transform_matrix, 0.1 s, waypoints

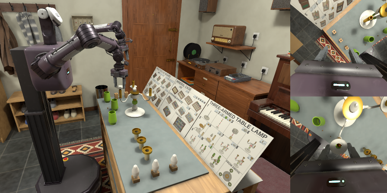R 465 -31 270, 0 0 -100, 83 -56 0, 57. L 530 363 370, 18 -11 -98, -53 -85 0, 70. Base. Camera 450 -1202 714, 15 90 -41, 99 -16 1
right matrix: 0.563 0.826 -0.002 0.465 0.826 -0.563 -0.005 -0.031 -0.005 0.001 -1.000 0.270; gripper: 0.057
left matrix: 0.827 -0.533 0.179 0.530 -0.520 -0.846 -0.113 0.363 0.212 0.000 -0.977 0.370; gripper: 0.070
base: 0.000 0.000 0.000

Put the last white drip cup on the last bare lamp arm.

right matrix: 0.566 0.824 0.000 0.465 0.824 -0.566 0.003 -0.032 0.003 -0.002 -1.000 0.264; gripper: 0.048
left matrix: 0.827 -0.533 0.178 0.530 -0.521 -0.846 -0.112 0.363 0.210 0.000 -0.978 0.370
